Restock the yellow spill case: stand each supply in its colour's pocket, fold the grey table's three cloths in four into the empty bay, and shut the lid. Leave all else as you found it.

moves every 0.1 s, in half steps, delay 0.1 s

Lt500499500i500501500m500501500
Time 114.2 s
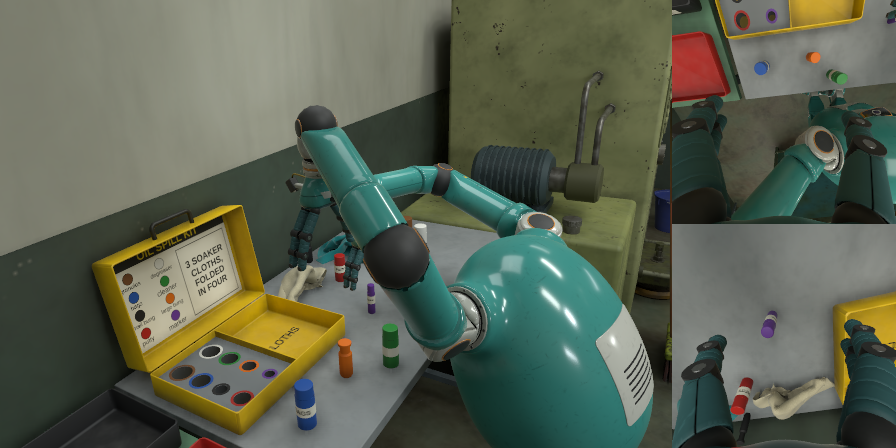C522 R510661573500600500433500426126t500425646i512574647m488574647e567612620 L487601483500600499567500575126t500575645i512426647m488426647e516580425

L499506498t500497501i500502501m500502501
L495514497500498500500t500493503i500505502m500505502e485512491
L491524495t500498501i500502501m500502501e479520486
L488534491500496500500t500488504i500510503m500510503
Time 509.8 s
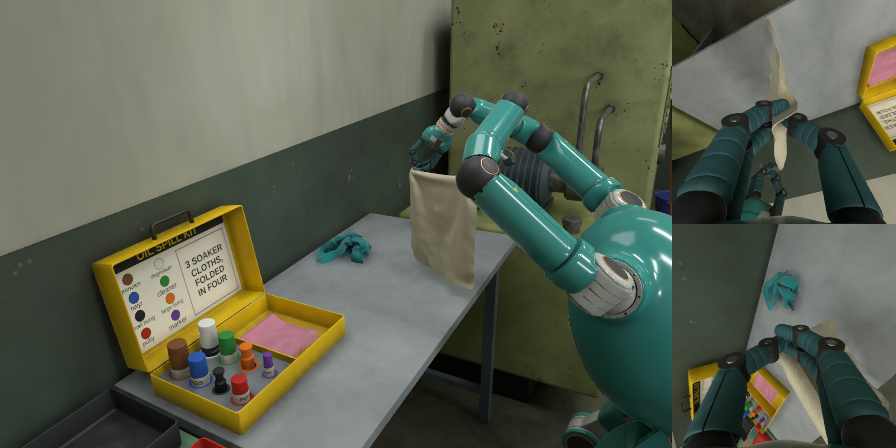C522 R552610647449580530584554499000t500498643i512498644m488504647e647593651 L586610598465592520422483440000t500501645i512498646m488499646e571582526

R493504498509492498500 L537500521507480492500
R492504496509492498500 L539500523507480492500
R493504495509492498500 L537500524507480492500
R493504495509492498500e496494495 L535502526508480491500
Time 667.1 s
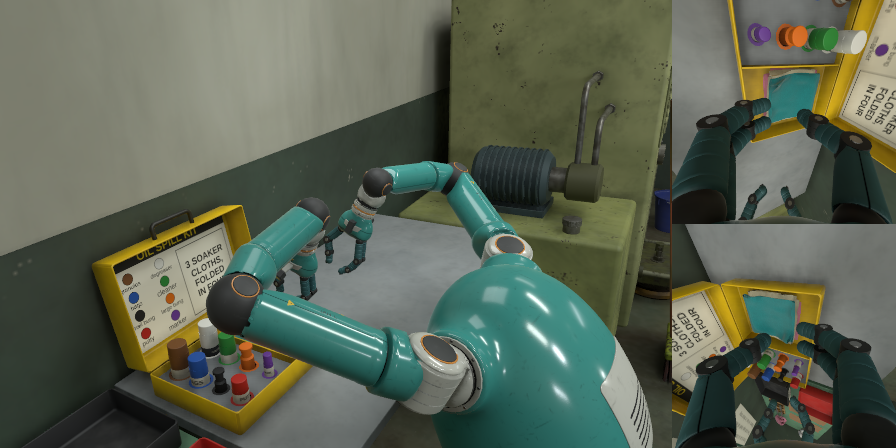C522 R491644556454589501577541452028t500477645i512522647m488522646e575608603 L462641515468590529423457548028t500523645i512478647m488478647e456597429

R537492527 L458442521506498513500e511480507
R537494527 L455440520504498515500e511478511
R537494527 L456438522504498515500e512480516
R537492527 L455438523504498515500t500501500m500499500
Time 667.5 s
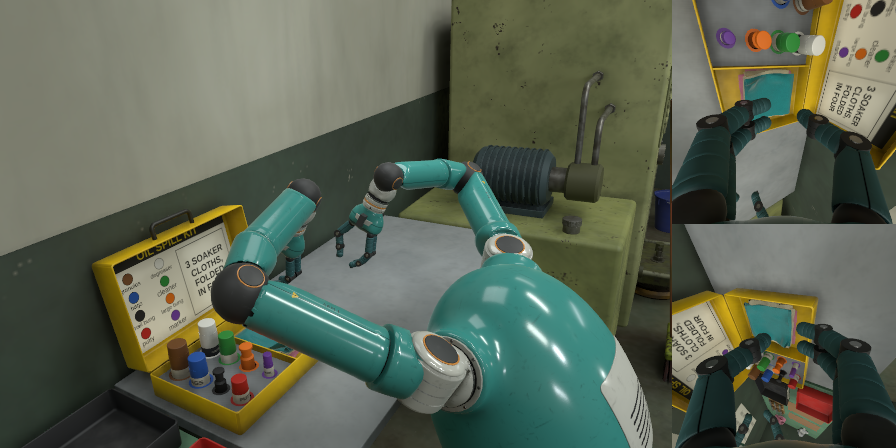C522 R499642562453588501577541452028t500477645i512522647m488522646e586608605 L452628520459586531427448545028t500523645i512478647m488478647e458593431

R537492524 L453440522504498515500
R536492523 L452444523506498513500
R535494526 L450450524506496513500
R537494524 L448454528504496515500
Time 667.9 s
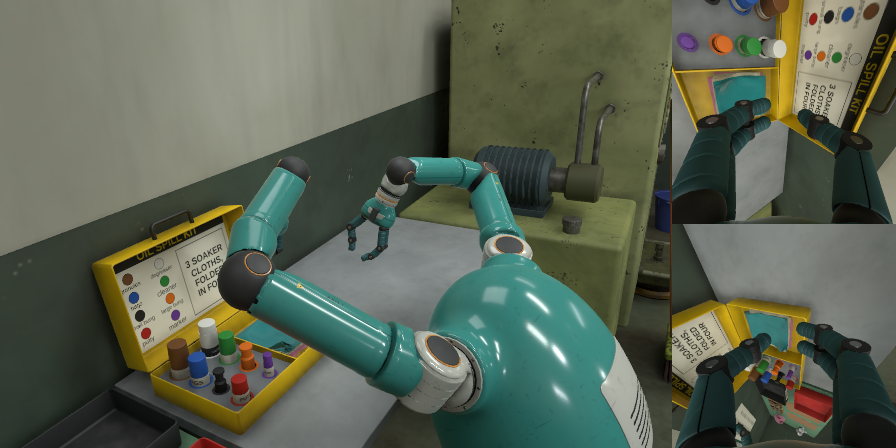C522 R508640568453588501577541452028t500477645i512522647m488522646e597609605 L440614526449579533433439542030t500524645i512478647m488477647e460590436

R536494523 L445460531506498513500
R535494521 L442466530507500512500e506494521
R535496521 L441474532506500511500
R535496521 L439476533506500511500
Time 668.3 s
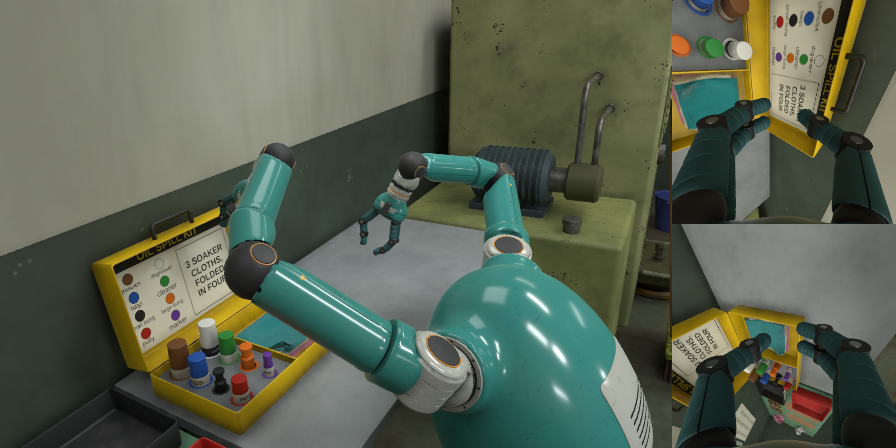C522 R515639572453588501577541452028t500477645i512522647m488522646e608610603 L429607532443574536437433539030t500524645i512478647m488477647e461589442

R535496521 L439482536507500509500
R535494521 L437482537507500509500
R536494520 L436484535506500511500
R535496518 L436484535506500511500
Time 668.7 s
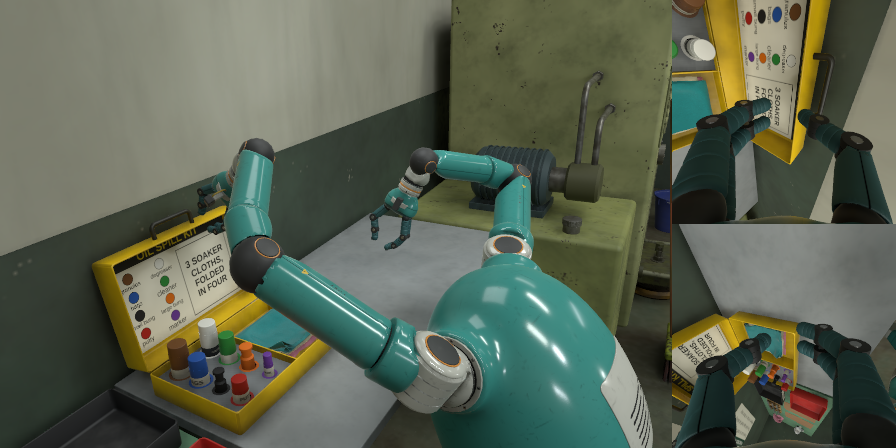C522 R523638577453588501577541452028t500477645i512522647m488522646e618611600 L415602540438568539442427536030t500524645i512478647m488477647e462591450

R532496518 L440484534506500511500
R529496518 L445486533505500509500
R523498513 L459490525505500506500
R515498509 L474492515504500505500
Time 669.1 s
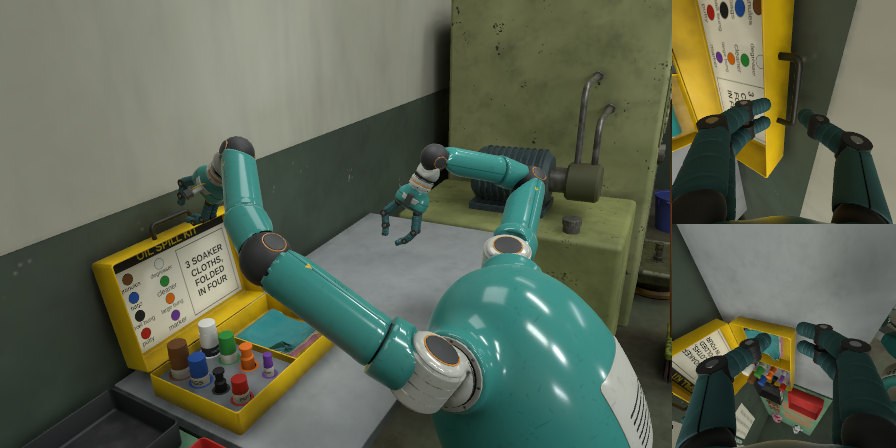C522 R530637581453588501577541452028t500477645i512522647m488522646e626612597 L402599547434563541446423534030t500524645i512478647m488477647e464594460

R507500502 L487496506
hold
R500500500
L500500500
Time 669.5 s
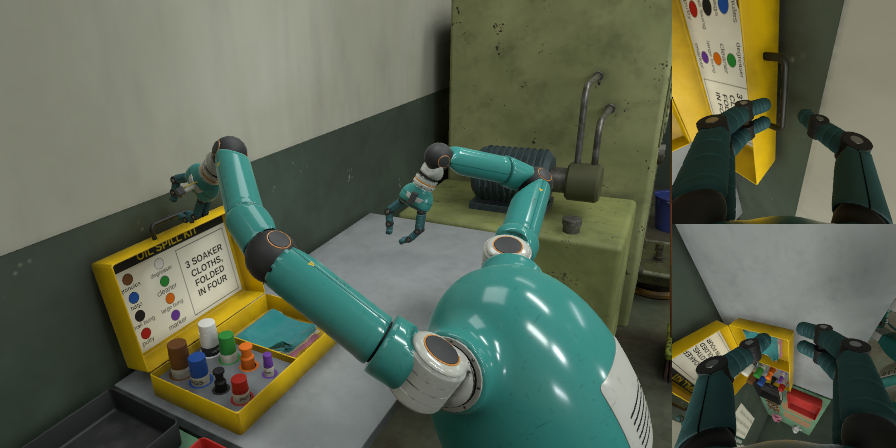C522 R531637582454589501577541452028t500477645i512522647m488522646e627612596 L400599548433562542448421533030t500524645i512478647m488477647e465594462

hold
L497502502
L494504505
L491508507
L486510508
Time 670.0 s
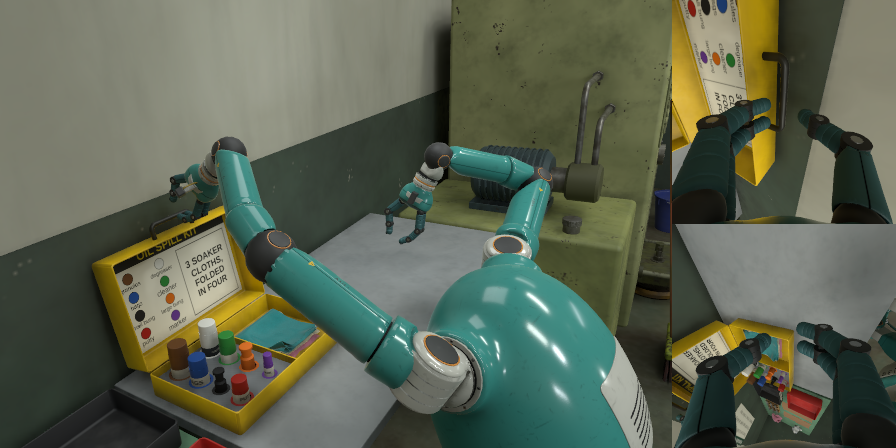C522 R531637582454589501577541452028t500477645i512522647m488522646e627612596 L399599549433562542448421533030t500524645i512478647m488477647e465595463

L483512511
L480514513
L480516513
L482516512
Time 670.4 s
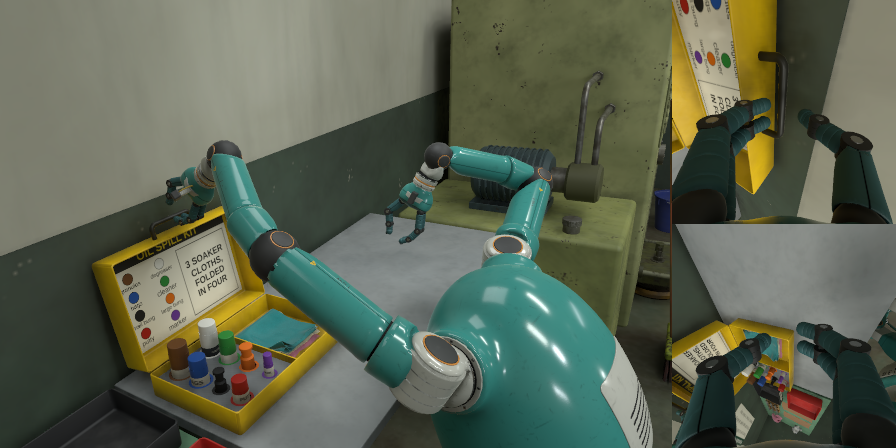C522 R531637582454589501577541452028t500477645i512522647m488522646e627612596 L395602551433562542447422533030t500524645i512478647m488477647e467597468

L482514512
L482514512
L484514512
L486512508
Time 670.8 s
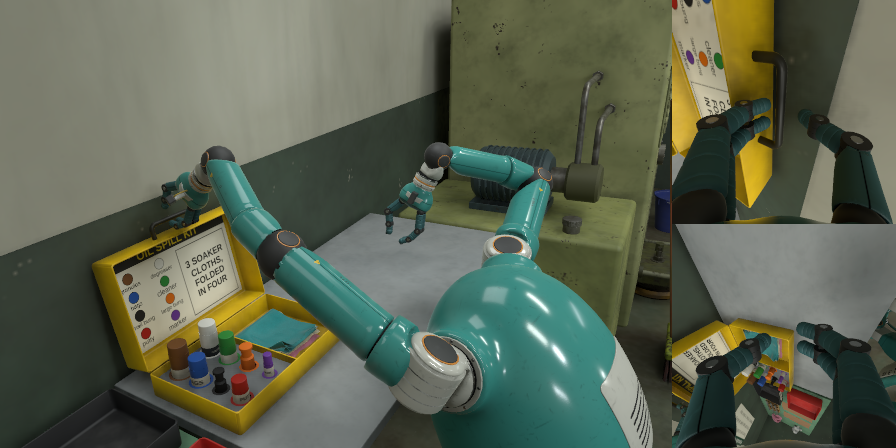C522 R531637582454589501577541452028t500477645i512522647m488522646e627612596 L391606554433562542447422533030t500524645i512478647m488477647e470600475

L491508505
L494506502
hold
hold
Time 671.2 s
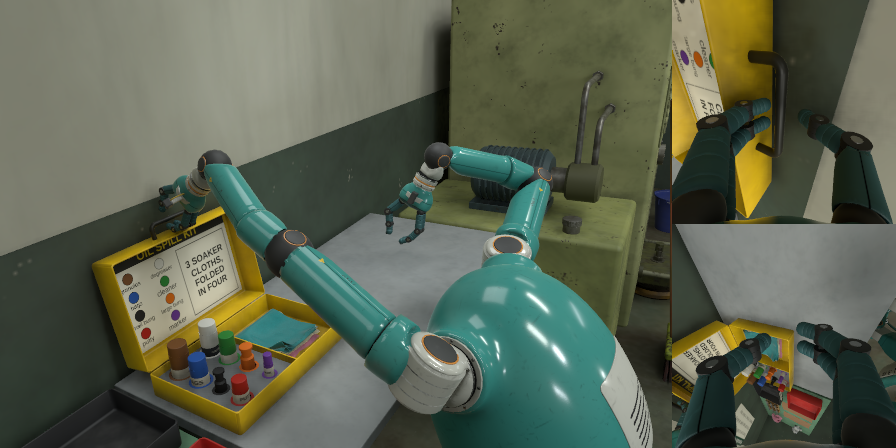C522 R531637582454589501577541452028t500477645i512522647m488522646e627612596 L389608555433562542448421533030t500524645i512478647m488477647e471601477

hold
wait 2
L500498500
hold
hold
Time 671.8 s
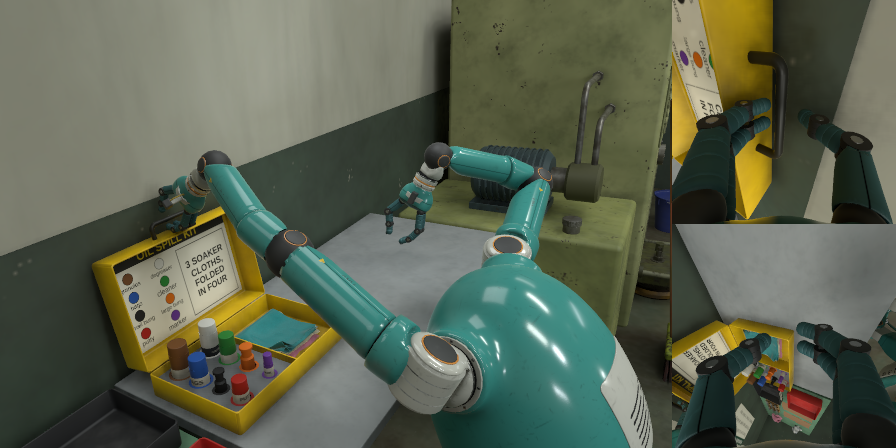C522 R531637582454589501577541452028t500477645i512522647m488522646e627612596 L389607555433562542448421533030t500524645i512478647m488477647e471601478

hold
L500502500t500497500i500502500m500503500
L502506499t500495499i500504499m500504499
Lt500497500i500503500m500503500
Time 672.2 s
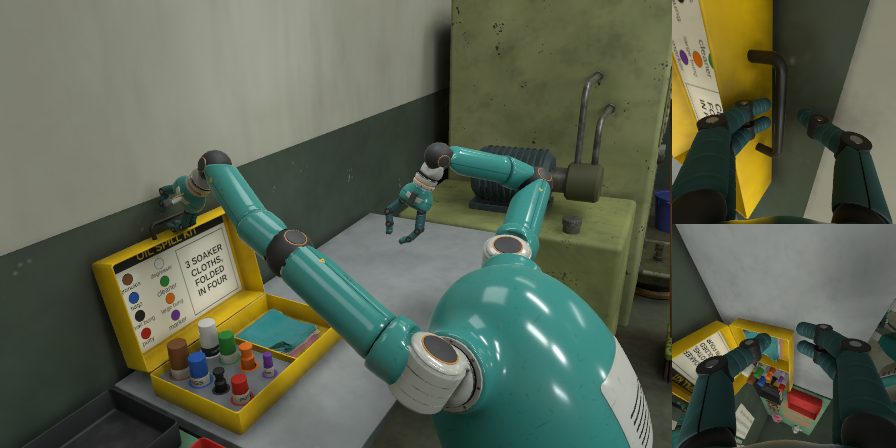C522 R531637582454589501577541452028t500477645i512522647m488522646e627612596 L389608555433562542448421533025t500522645i512479646m488479647e470601476

Lt500496500i500505500m500505500
hold
Lt500496500i500505500m500505500
Lt500496500i500505500m500505500
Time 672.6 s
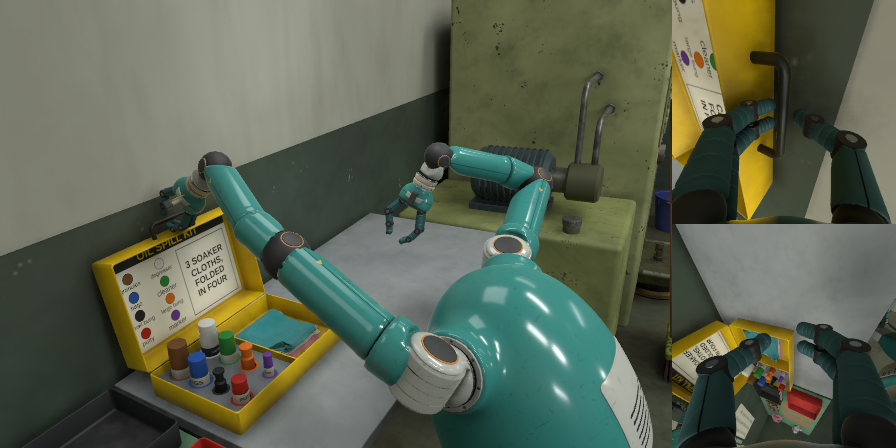C522 R531637582454589501577541452028t500477645i512522647m488522646e627612596 L389608555433562542448421533017t500518645i512484647m488484647e470601476

Lt500496500i500505500m500505500
Lt500496501i500501500m500501500
Lt500496501i500499500
Lt500495500m500499499
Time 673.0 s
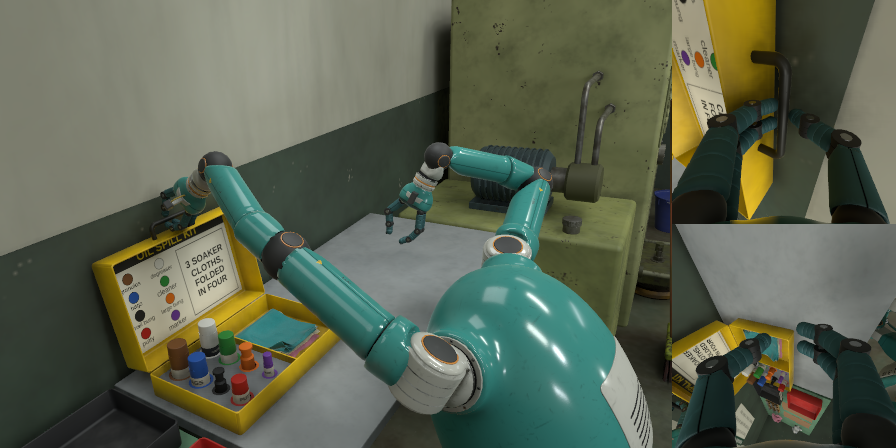C522 R531637582454589501577541452028t500477645i512522647m488522646e627612596 L389608555433562542448421533010t500513646i512485647m488485647e470601476

Lt500494500
Lt500498499i500503499m500503499
Lt500490495i500510497m500510497
Lt500482490i500516494m500517494
Lt500478487i500518492m500519492
hold
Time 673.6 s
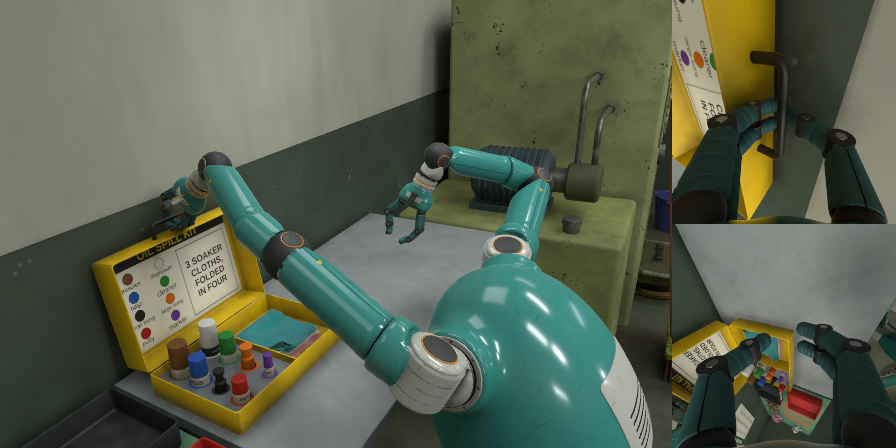C522 R531637582454589501577541452028t500477645i512522647m488522646e627612596 L389608555433562542448421533005t500509645i512487646m488487646e470601476

Li500517492
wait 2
L506496498
L511496494
L517492489
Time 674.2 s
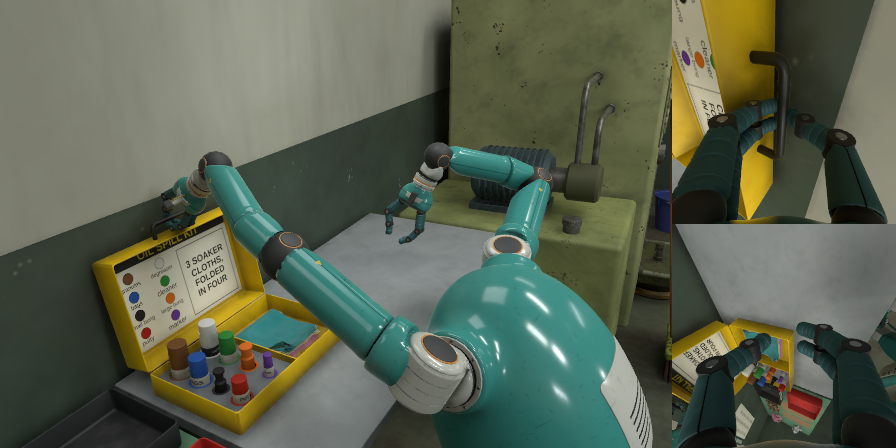C522 R531637582454589501577541452028t500477645i512522647m488522646e627612596 L390608554433562542448421533004t500509645i512487646m488487646e468601473

L526490485e479484448
L537490479e479476438
L545488472
L548490470
